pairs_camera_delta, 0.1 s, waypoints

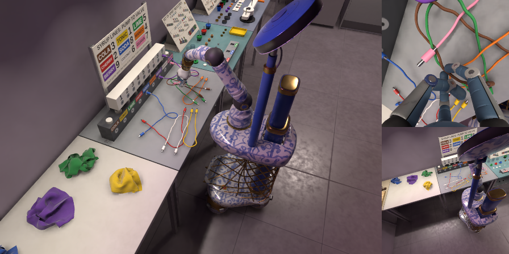R -68 -291 1915, -23 59 77, 93 38 -1, 15, tips 0 28 102, 9 2 144, -9 2 144. Base. Camera 2169, -1 -67 -74

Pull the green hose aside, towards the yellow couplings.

position x=-26 y=+39 z=-35 rotation rx=-0.4 ry=-0.1 rz=-0.6 grip=-15 thumb thumb_x=+0 thumb_y=+0 thumb_z=-2 index index_x=-9 index_y=-1 index_z=-4 middle middle_x=+8 middle_y=-1 middle_z=-4 | base forward=+0 left=+0 turn_left=+0.0
